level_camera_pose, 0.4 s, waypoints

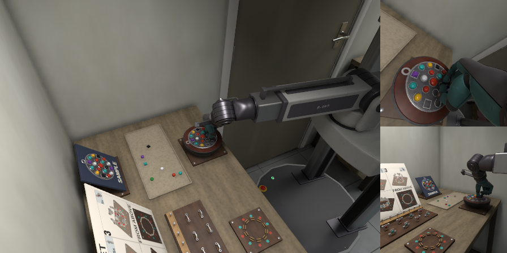R 74 761 741, 0 100 -4, -20 4 98, 0, tips 17 37 104, 19 58 103, 7 33 76, -8 29 69, -17 31 61. Base. Camera 828, 0 69 72, 100 0 0
R518690435500600496480504598000t500500500i500500500m500500500r500500500l500500500 B500500500

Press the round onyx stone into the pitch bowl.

R518692435501600495480505598000t500502498i500497498r500500499l501500501
